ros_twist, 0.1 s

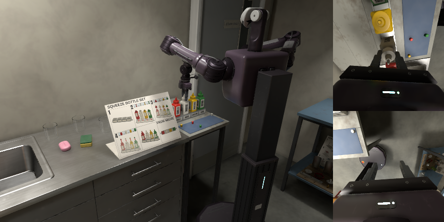R 402 -240 207, 0 0 -100, 26 -97 0, 64. L 500 166 160, 0 0 -100, -100 2 0, 38. Base. Camera -947 912 751, 85 -36 -39, -38 -92 1

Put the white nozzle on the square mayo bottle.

right_twist: {linear: {x: 0.000, y: 0.000, z: 0.000}, angular: {x: 0.00, y: 0.00, z: 0.00}}
right_gripper: {position: 0.064}
left_twist: {linear: {x: 0.001, y: -0.004, z: -0.003}, angular: {x: 0.00, y: 0.00, z: 0.00}}
left_gripper: {position: 0.053}
cmd_vel: {linear: {x: 0.000, y: 0.000}, angular: {z: 0.00}}
